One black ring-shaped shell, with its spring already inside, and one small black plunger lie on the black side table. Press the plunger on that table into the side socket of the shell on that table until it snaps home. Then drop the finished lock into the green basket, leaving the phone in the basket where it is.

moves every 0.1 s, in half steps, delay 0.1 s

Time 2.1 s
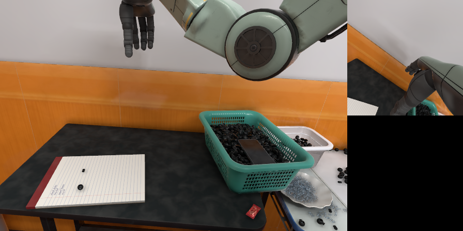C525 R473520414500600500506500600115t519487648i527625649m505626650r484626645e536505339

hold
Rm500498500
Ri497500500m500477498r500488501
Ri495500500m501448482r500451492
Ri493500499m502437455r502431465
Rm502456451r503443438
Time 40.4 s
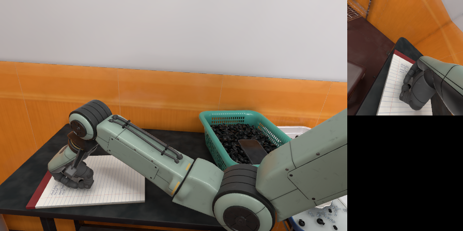C525 R439611369519597517405514528000t522544629i525565630m508553578r487551570e535570322

hold
Rt501505497i501497499
hold
hold
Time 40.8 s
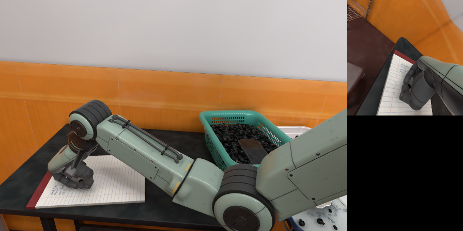C525 R439611369519597517405514528000t522544629i525565631m508553578r487551570e535570322

hold
hold
hold
hold
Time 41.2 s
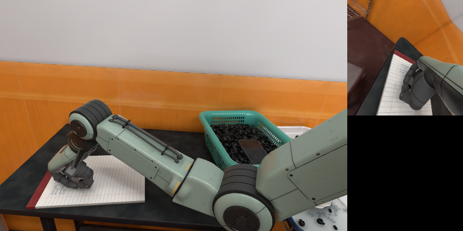C525 R439610369519597517405514528000t522544629i526565631m508553578r487551570e535570322

R499500502
hold
hold
hold
hold
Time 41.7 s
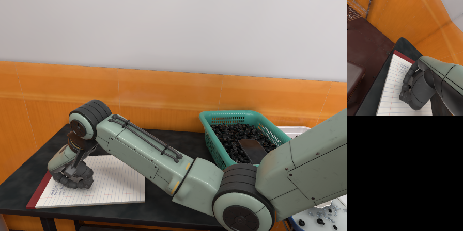C525 R439610369519597517405514528000t522544629i526565631m508553578r487551570e535570323

R500500503
hold
R500500500
hold
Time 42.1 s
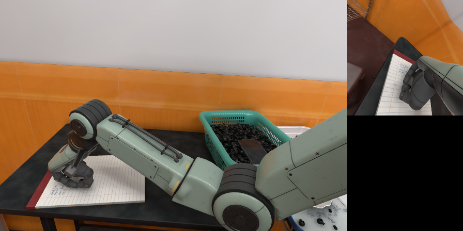C525 R439610369519597517405514528000t522545629i526565631m508553578r487551570e535570323

hold
hold
hold
hold
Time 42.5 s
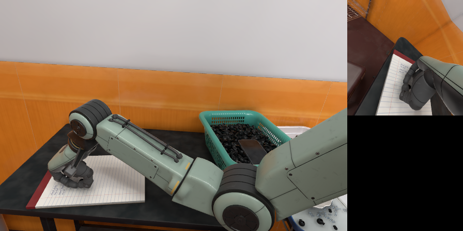C525 R439610369519597517405514528000t522545628i526565631m508553578r487551570e535570323

hold
hold
R502500501500500503500
R503500500502500507500
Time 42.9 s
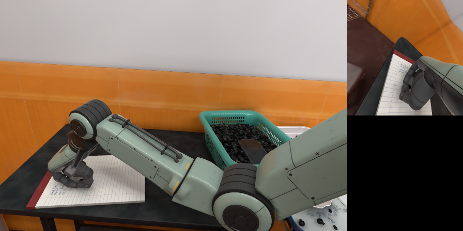C525 R439610369519597517405514528000t522545628i526565631m508553578r487551570e535570323

R503500500503500510500
R503500500503500510500
R502498501501500506500
Rt501504499i500495498
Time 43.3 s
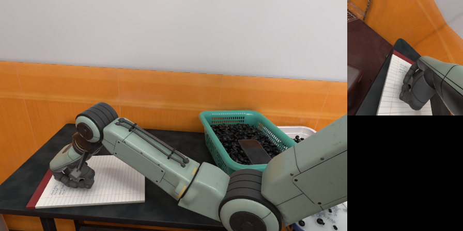C525 R439610369512597518404507528000t522545628i526565631m508553578r487551570e539573321

hold
hold
hold
hold
